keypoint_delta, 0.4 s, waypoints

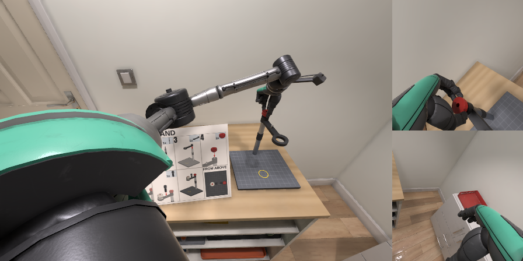R 471 204 -96, 0 100 0, 78 0 62, 96, tips 15 -12 123, 21 106 124, 4 106 125, -13 107 122, -28 104 102. L 282 326 531, -1 100 0, -21 0 -98, 26, tips 16 -26 124, 24 -67 125, 6 -68 125, -10 -40 59, -21 -40 54. Base. Head 52 36. Camera 593, -2 61 79, 100 4 0

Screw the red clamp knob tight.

R500500500 L498500501484501530520501468t500481495i499508498m500509497r500499498l500499498
